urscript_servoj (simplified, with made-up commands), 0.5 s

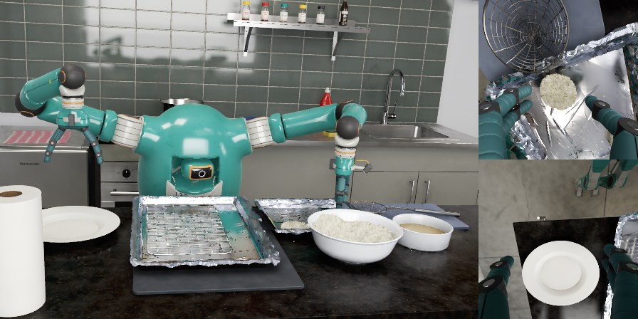R joints 120 108 -64 115 118 -109 -50, 371 -376 168, 1 0 -100, 0 100 0, 126, tips 0 -75 146, 12 74 147, -12 74 147. L joints 129 103 -100 106 -73 89 3, 448 418 55, -1 0 -100, 91 -40 -1, 77, tips 0 48 145, 12 -46 147, -12 -46 147. Torso joints 400. Camera 1933 -184 565, -95 18 -24, 17 98 5
right: servoj([2.0915, 1.8850, -1.1236, 2.0035, 2.0590, -1.8978, -0.8678])
right: rq_move(0)
right: set_thumb([0.000, -0.075, 0.146])
right: set_index([0.012, 0.074, 0.147])
right: set_middle([-0.012, 0.074, 0.147])
left: servoj([2.2596, 1.7986, -1.7379, 1.8420, -1.2747, 1.5512, 0.0595])
left: rq_move(99)
left: set_thumb([0.000, 0.048, 0.145])
left: set_index([0.012, -0.046, 0.147])
left: set_middle([-0.012, -0.046, 0.147])
set_torso([0.400])

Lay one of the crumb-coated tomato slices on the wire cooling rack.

left: servoj([2.2496, 1.7981, -1.7410, 1.8427, -1.2797, 1.5378, 0.0574])
left: set_index([0.012, -0.047, 0.147])
left: set_middle([-0.012, -0.047, 0.147])
